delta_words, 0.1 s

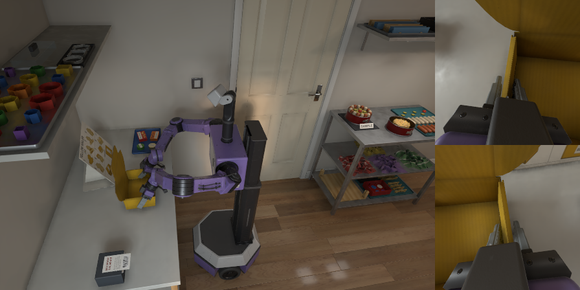R -442 1207 1265, -58 81 7, -21 -23 95, 27. L -390 1207 1021, -51 81 -30, -20 23 95, 26. Base. Camera 2019, 2 60 80, 100 -4 0

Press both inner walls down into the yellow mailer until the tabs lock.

R left 3 down 17 away 6 tipaway 1 close 3 L down 16 near 6 tipnear 1 close 2 B500500500
